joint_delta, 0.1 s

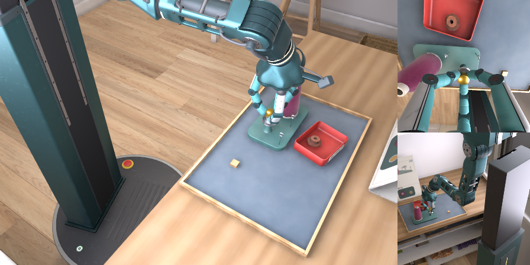R joints 8 7 79 35 -65 117, 460 5 847, -1 0 -100, -69 -72 0, 18, tips 0 -17 153, 15 8 152, -15 9 152. Torso joints 831. Base. Camera 473 -587 1368, -21 67 -72, 96 29 -1

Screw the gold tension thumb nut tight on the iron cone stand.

R464460550374626768485t500510495i490494495m511492494 B500500500
